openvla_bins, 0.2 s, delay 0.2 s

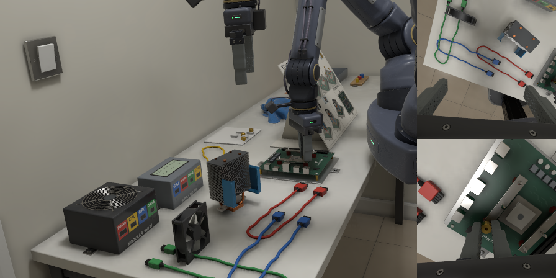R 261 43 1237, 10 95 30, -20 -28 94, 14. L 71 -130 893, 10 95 31, 20 -32 93, 110. Base. Camera 500, -10 -95 -31

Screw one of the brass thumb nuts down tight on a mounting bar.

128 128 128 137 214 155 22 128 128 128 128 128 128 255 128 128 128
